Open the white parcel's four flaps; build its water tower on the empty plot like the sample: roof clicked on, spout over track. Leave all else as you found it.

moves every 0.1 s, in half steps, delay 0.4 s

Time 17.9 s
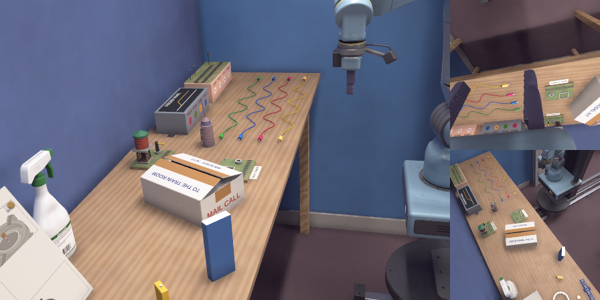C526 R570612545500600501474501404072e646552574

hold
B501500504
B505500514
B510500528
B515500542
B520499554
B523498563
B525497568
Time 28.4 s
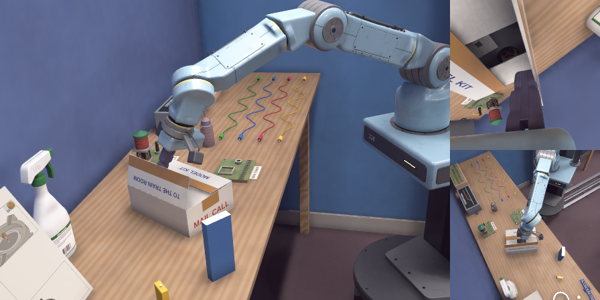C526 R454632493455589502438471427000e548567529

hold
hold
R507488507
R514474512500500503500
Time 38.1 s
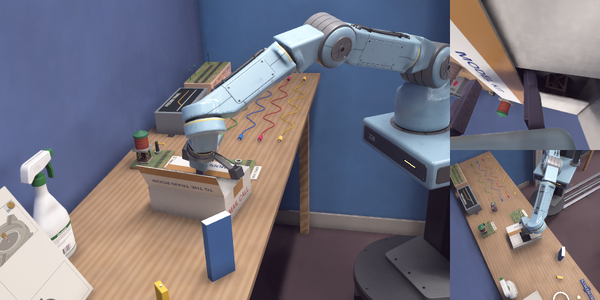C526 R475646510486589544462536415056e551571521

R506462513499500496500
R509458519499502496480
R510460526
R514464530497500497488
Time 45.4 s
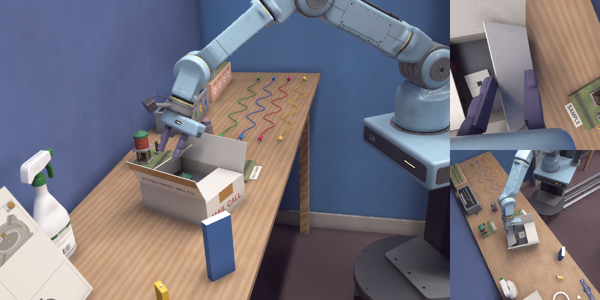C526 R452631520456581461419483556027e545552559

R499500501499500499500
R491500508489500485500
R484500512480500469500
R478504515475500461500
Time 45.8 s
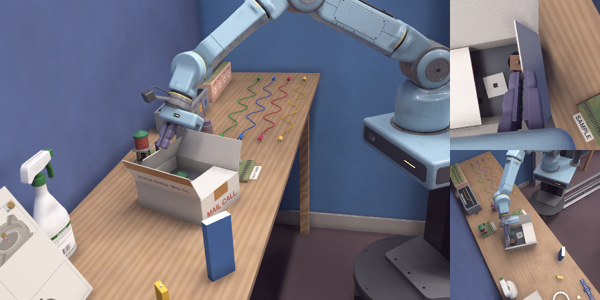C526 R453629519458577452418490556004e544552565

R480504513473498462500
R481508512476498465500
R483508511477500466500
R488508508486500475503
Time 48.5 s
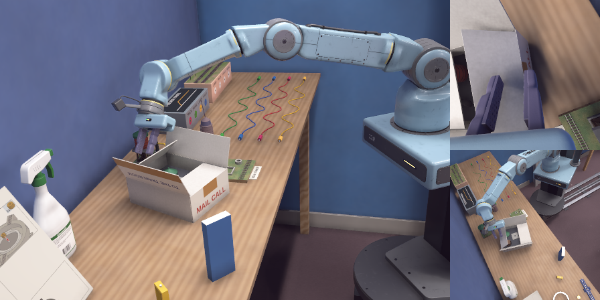C526 R437638530473577442418513556027e530581570

R512450486524500527500
R527474476526502528515
R532492473521502526500
R531502477517500522500
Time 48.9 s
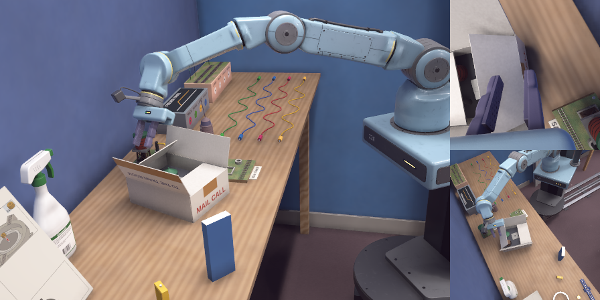C526 R436630531467578447417503556027e533575568

R519508488512500513500
R507504493
hold
R500500500500500500500
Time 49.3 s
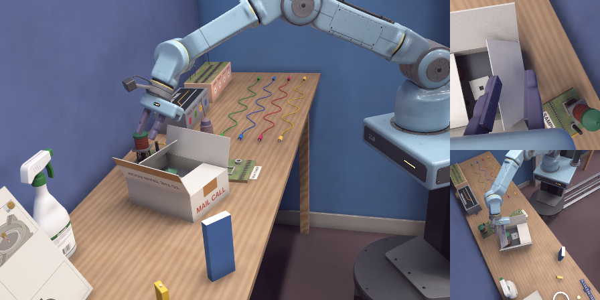C526 R441623526450578462420474554039e543554561

hold
hold
R500504500501500501494
R504522499507500507500
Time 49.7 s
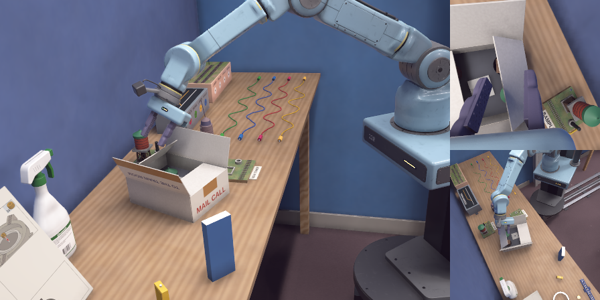C526 R443624525446577465421469553042e544553560

R506540497512502513484
R501544499515502516500
R497536503513500518479
R497522503509500513500
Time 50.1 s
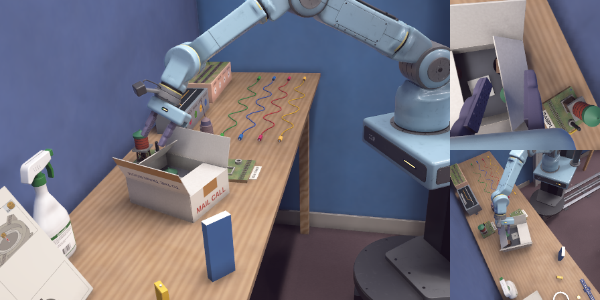C526 R443625525445577466422467553040e544553559

R500506500
R501498499499500499500
R500496503495500494500
R501496501488502484500
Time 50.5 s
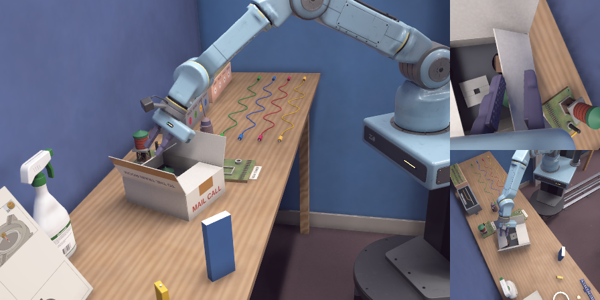C526 R444632525437573473426455549020e544554557

R504494499483504472500
R508494500476506465500
R511494501471508459500
R514496501468508456500e477528534
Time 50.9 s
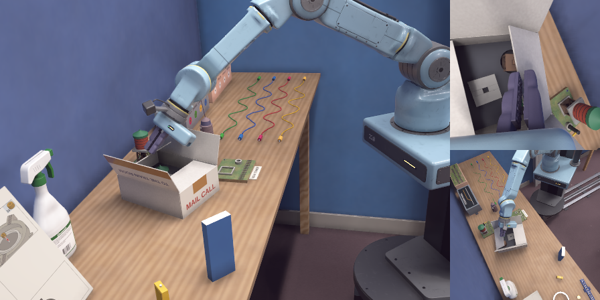C526 R444633525437573473426455550004e544554557

R517500498467508455500e476534536
R518502502464508455500
R517504501464508457500
R515506502464506457500
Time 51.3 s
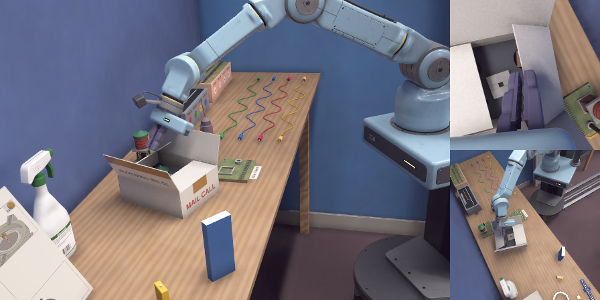C526 R446632525458581460421488560004e540559562

R513508505466506460500
R508510506466504463500
R504510507470504468500
R500510506476502473500
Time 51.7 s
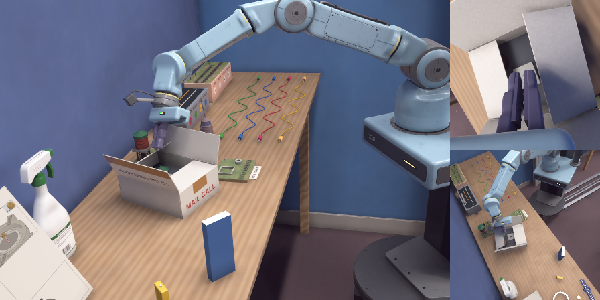C526 R450632525481578441428530563004e535568569

R498508504482500481500
R500506503489500491500
hold
hold
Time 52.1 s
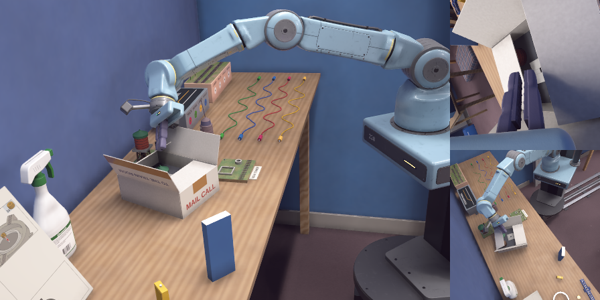C526 R451634526496567426441559555004e531578574

hold
R500496497508496509526
R500492494519490521500
R499486490528484534500
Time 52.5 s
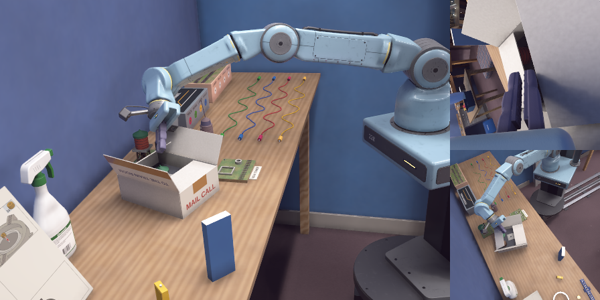C526 R451635526502560420447568550004e529585575

R496486490536480543500
R495488491542482549500
R490492492542490551500
R489494497541496554500
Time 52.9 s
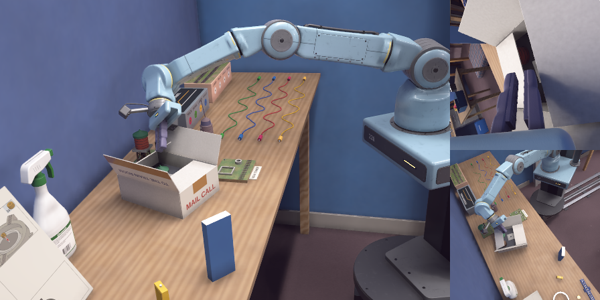C526 R451634525499567426437557553020e531579572

R487496501540500556500
R484496501539502554500
R484496501539502554500
R484496501540502556500
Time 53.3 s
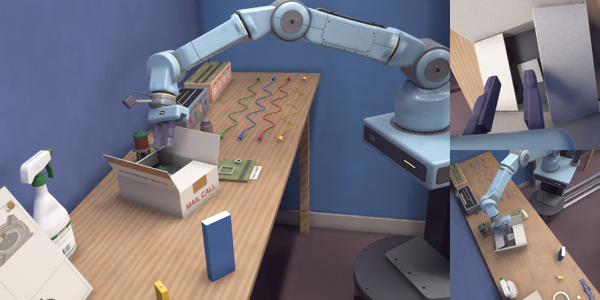C526 R449632524478582448418513556030e538562564

R484496501537502553500
R489496499531502542500
R492496500521502529500
R497498500512502516500
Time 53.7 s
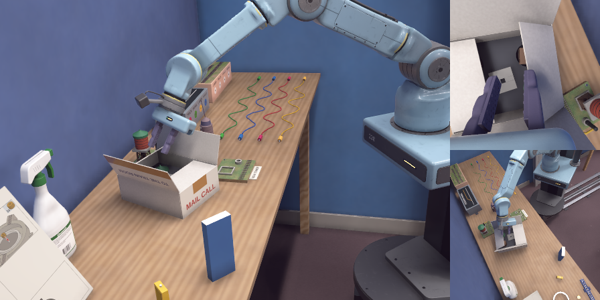C526 R446631524448580469421469553030e544554557

hold
R500502500
hold
hold
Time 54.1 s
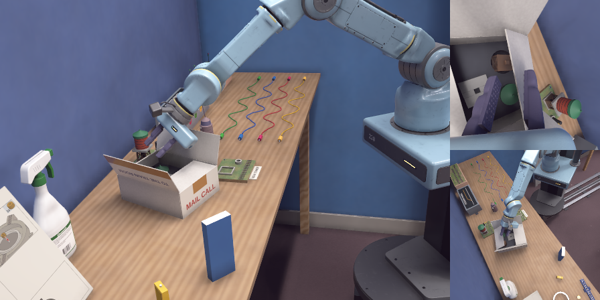C526 R444629524425565486437435542030e549551545

hold
R491514505500500503496
R485526511501500504489
R481530515503500506500
R481524512504500507500
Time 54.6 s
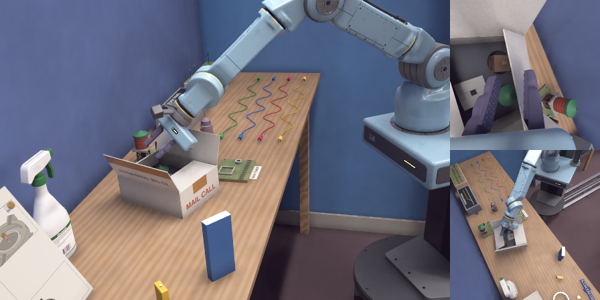C526 R444629524423563488438433541030e550552543

R487514509
hold
hold
R500500500500500500481
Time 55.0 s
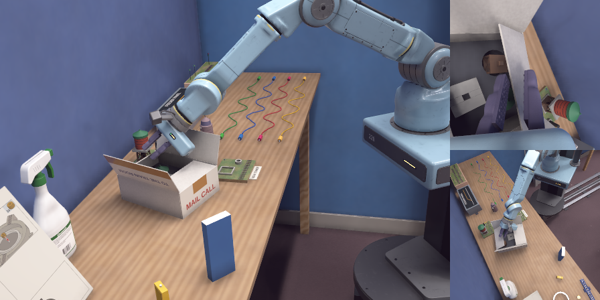C526 R441634526421561489441430540019e546557545

hold
R501500499
hold
hold
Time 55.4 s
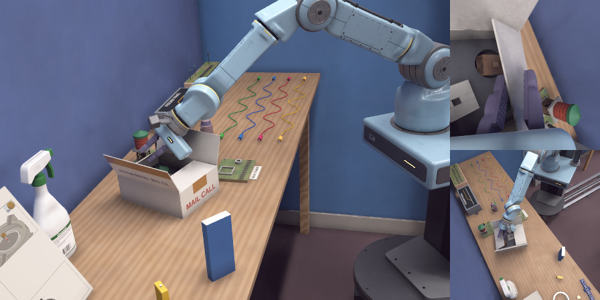C526 R440635527420560489442429539019e546557545

hold
hold
hold
R501496499497502497500
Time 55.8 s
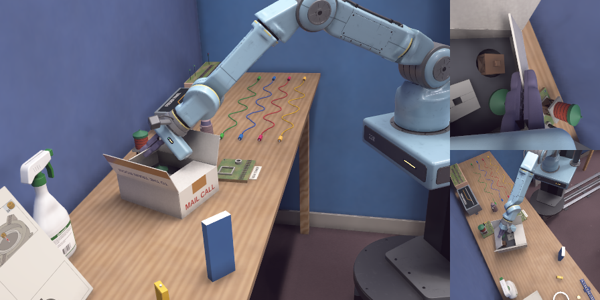C526 R440636527421560489441429539001e546557545

R504494499493502490500
R507490496484504479500
R510488496477504469500
R514488495469506460500
R519488494465508456500
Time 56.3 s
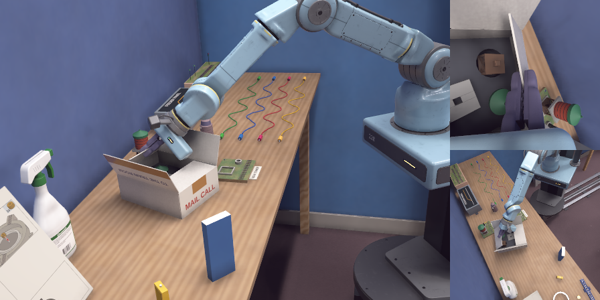C526 R440635527421561490441430540001e546557544

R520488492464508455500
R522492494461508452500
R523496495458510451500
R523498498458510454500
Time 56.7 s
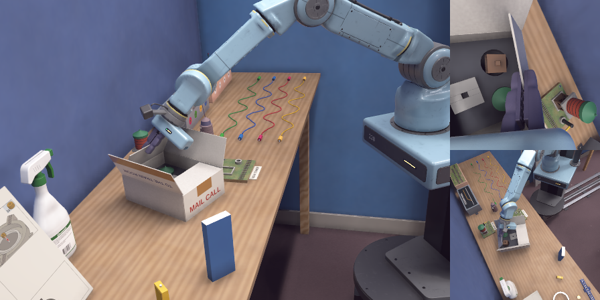C526 R442633526435574481430452552001e545555550

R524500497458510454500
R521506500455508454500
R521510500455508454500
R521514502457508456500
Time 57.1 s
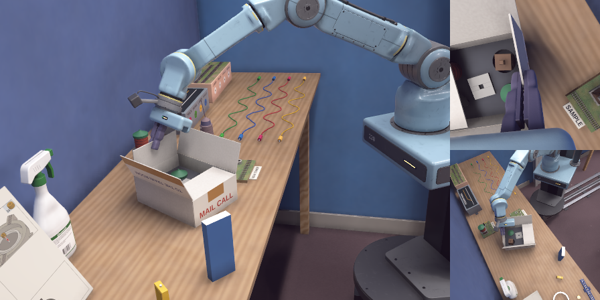C526 R447632525462584462425496566001e541558558

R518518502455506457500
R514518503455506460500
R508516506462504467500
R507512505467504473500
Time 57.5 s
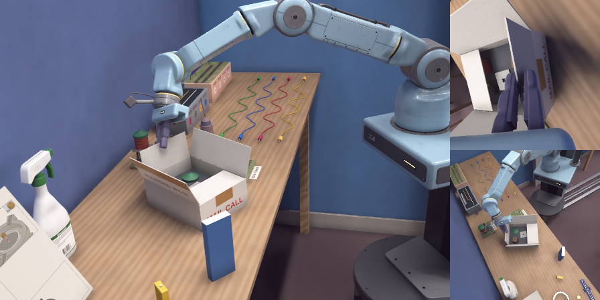C526 R453633524488575434438546564006e534569569

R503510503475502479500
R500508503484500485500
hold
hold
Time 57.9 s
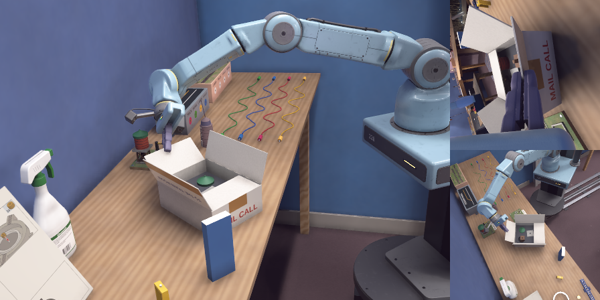C526 R455637525503553415458578547001e530582577

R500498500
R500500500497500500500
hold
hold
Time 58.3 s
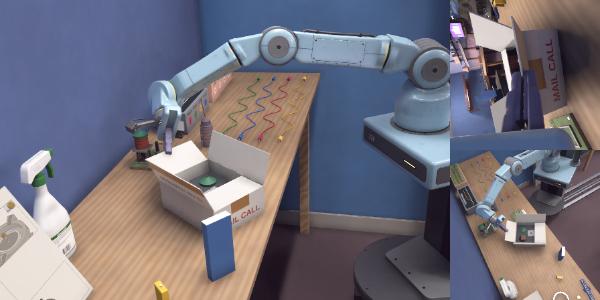C526 R456638525507544410465585539001e529588578

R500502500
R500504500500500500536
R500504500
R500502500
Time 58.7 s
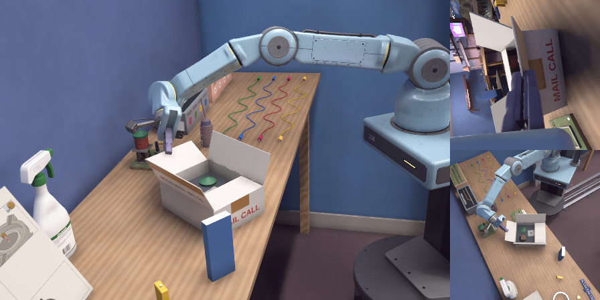C526 R456638525507543410465586538001e529588578

hold
hold
hold
R500498503
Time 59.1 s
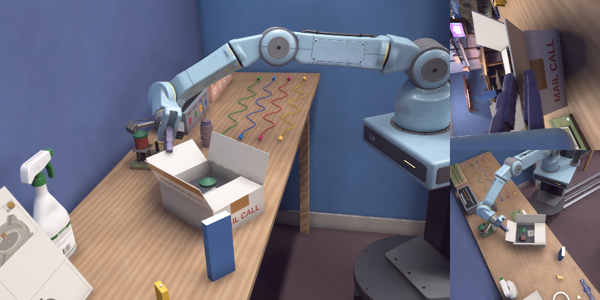C526 R456639525507543410465586538016e529588578

R499484511
R499466520504500502500
R504442510519496509500
R510426491533490516500
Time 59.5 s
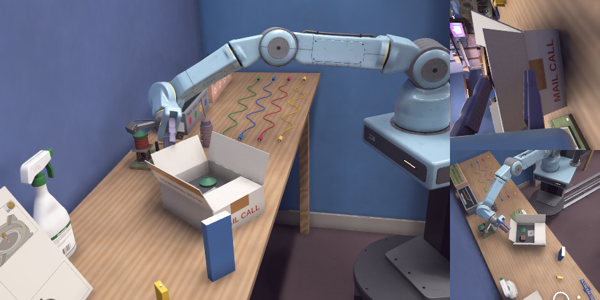C526 R456639525507543410465586538042e529588578

R531430463539486519500
R552456444537486517500
R568478429533488513500e553400443
R573500425529490508500
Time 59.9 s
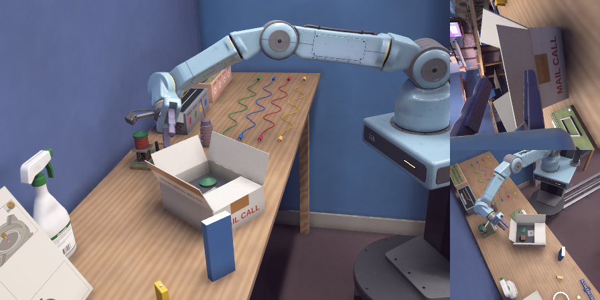C526 R456632528506548413463582543042e530582578

R565528432524488500500
R554548440519486491500
R542566451516484485500
R536570456515486484500
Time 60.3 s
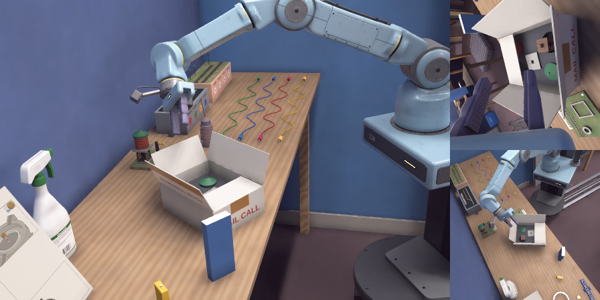C526 R465621517507571430448563558042e539560566

R525560469512488486500
R518542478508492490500
R509520489504496496500
hold
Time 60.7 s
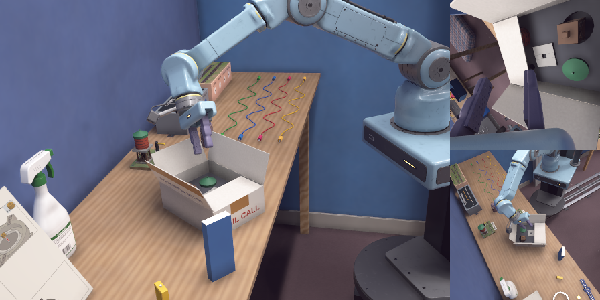C526 R479632503519581444445556562042e541561552

hold
hold
R510520496491506505500
R522540491484512509500
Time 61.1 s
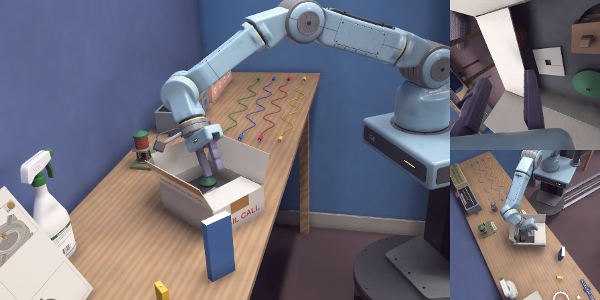C526 R482640498526582449445556562042e540566548

R525546486
R521538478497502503500
R516524479
R510504488500500500496
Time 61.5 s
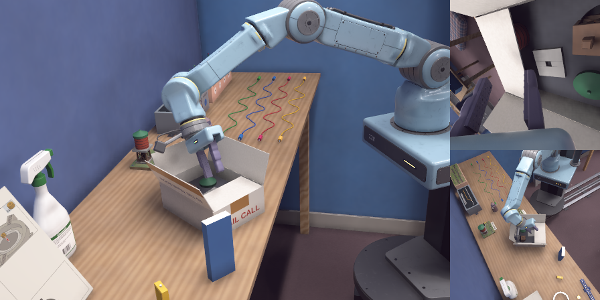C526 R483643498522581445445557561042e541563550

R504490496
R501482499500500500486
R503472497499498496500
R507464493498496491485
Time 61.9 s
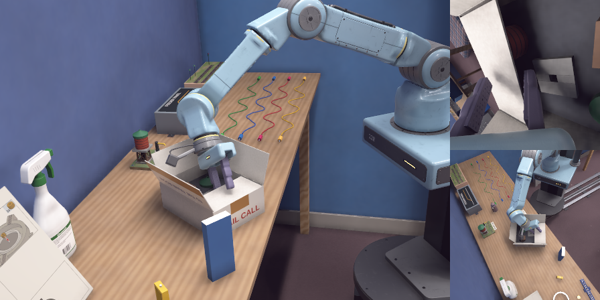C526 R487649494520579443445558561042e541564549

R510462488498494489500
R513462485496494487478
R515468484498496489500
R513474485498496491500
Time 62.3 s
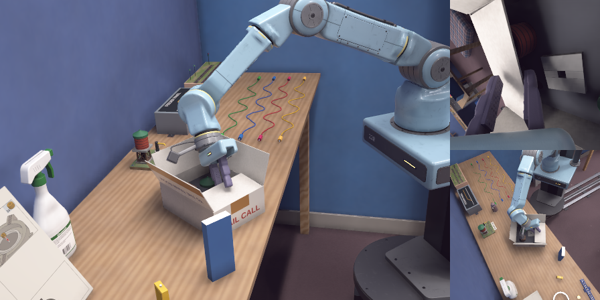C526 R488646493521579442446558561028e542562549

R510488491
hold
hold
hold
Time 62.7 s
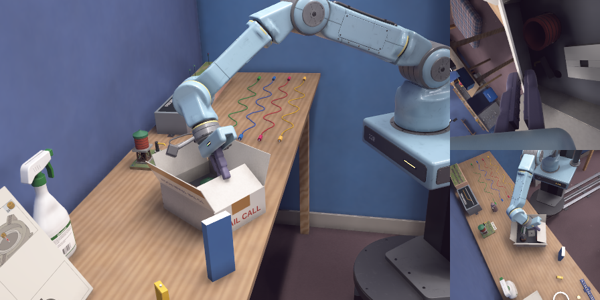C526 R491638490530575441449564557005e542561548

R500502500504500502500
R500500500508498506500
R501500499514498512500
R504498496519496518500
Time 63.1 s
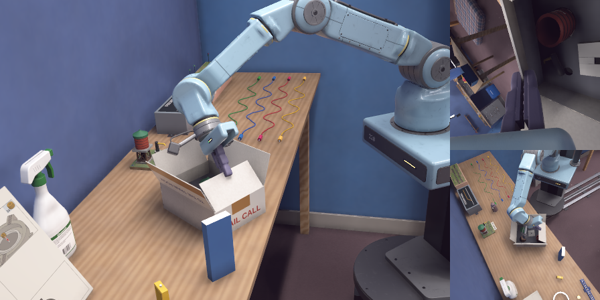C526 R492636489532574441450566556001e543561548

R507496496526494522500
R509496498531492528500
R511498498535492533500e550460457
R511500498535492536500
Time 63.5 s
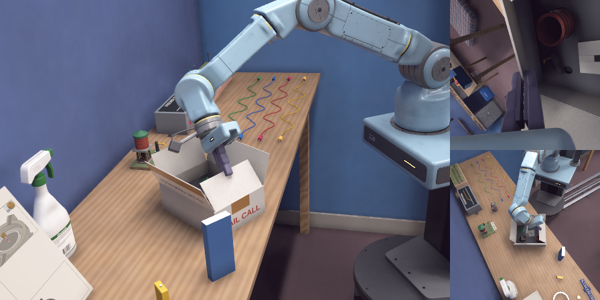C526 R492635489528580446446559559001e545559546

R511504498537490537500
R513506499538490538500
R514510501538490541500
R514514501536490540500
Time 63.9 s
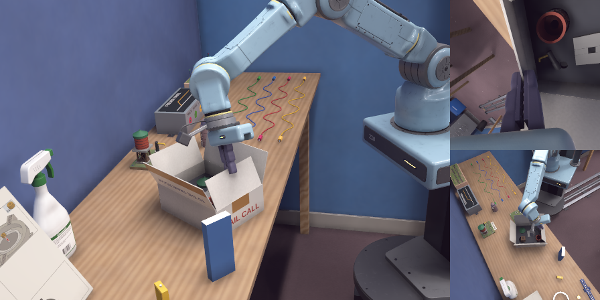C526 R494632488512593466433532566001e553551538

R513518502536490540500
R513522502534490540500
R515524502534492540500
R515528502532492538500
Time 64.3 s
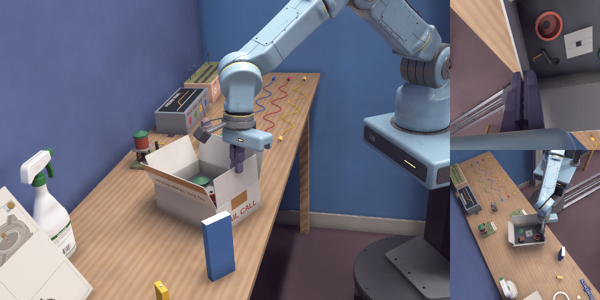C526 R497631487485599491424494565001e567544526

R514530503531494537500e585552409
R511532503528494534500e589572405
R511530503526496531500e589590408
R510530505523498531500e584604417
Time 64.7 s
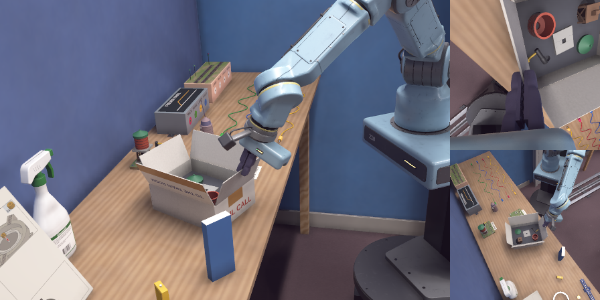C526 R500632487455589513428456554001e584543511

R508526503520498528500e572606434
R506522500517500522500e557598450
R504518502512500516500e538574468
R501516501508500509500e522548483
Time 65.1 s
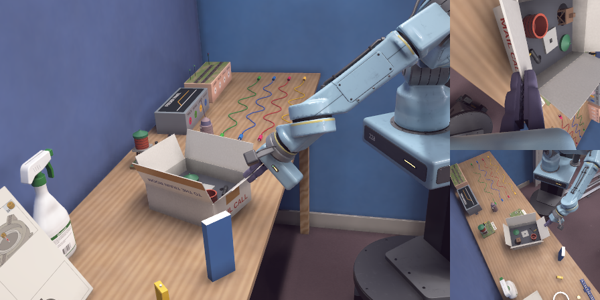C526 R503635487430566527444426537002e609563487

hold
hold
hold
R499508501496502490500
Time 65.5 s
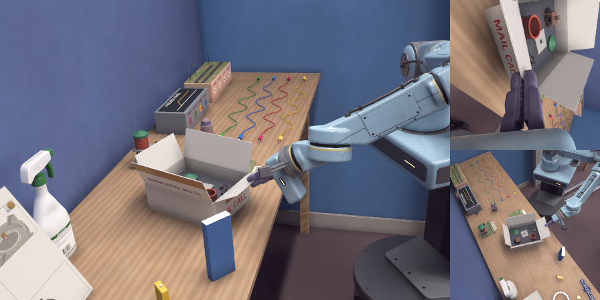C526 R504636486421552532456415529001e618577480

R496502501489502483500e470454517
R493494504481500471500e448418534
R491490505475500461531e428392555
R485486508470500452500e403380578
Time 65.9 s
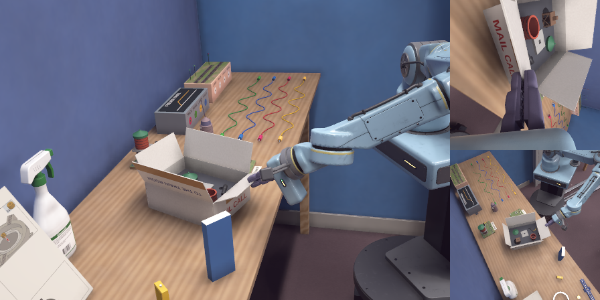C526 R504636486421552533456415529001e619579479

R483484508468498448500e387384598
R480476510467498449500e386404607
R480474510467500452500
R483472511472500461500
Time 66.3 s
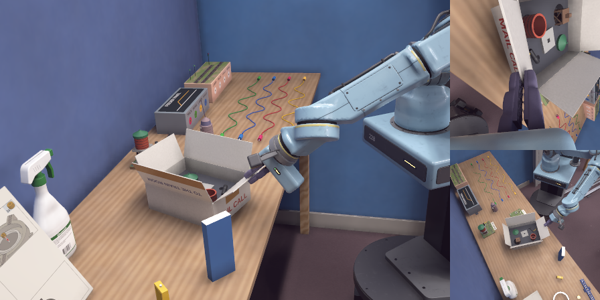C526 R502635488434571525440430540009e611566485

R484470509479498468500
R485466508488498481500
R477464513495500494500
R455472519490502501500
